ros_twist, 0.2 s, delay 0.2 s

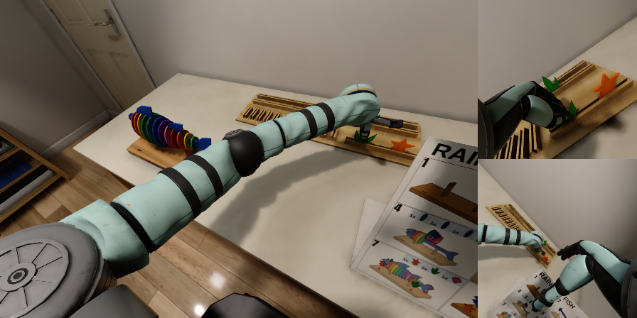R 422 -61 1177, 0 1 -100, 100 0 0, 81, tips 13 -11 103, 18 88 105, 3 89 106. L 735 -42 815, 5 -26 -96, -100 0 -5, 1, tips 13 -32 104, 18 -45 105, 4 -45 105. Base. Head 30 37. Camera 202 43 1251, 51 40 -76, 48 -87 -13

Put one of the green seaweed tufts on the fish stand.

right_twist: {linear: {x: 0.000, y: 0.000, z: 0.000}, angular: {x: 0.00, y: 0.00, z: 0.00}}
right_gripper: {position: 0.081}
right_thumb: {thumb_x: 0.000, thumb_y: 0.000, thumb_z: 0.000}
right_index: {index_x: 0.000, index_y: 0.000, index_z: 0.000}
right_middle: {middle_x: 0.000, middle_y: 0.000, middle_z: 0.000}
left_twist: {linear: {x: 0.002, y: -0.001, z: 0.032}, angular: {x: 0.00, y: 0.00, z: 0.00}}
left_gripper: {position: 0.000}
left_thumb: {thumb_x: 0.000, thumb_y: 0.000, thumb_z: 0.000}
left_index: {index_x: 0.000, index_y: 0.000, index_z: 0.000}
left_middle: {middle_x: 0.000, middle_y: 0.000, middle_z: 0.000}
cmd_vel: {linear: {x: 0.000, y: 0.000}, angular: {z: 0.00}}
head: {pan: 0.00, tilt: 0.00}
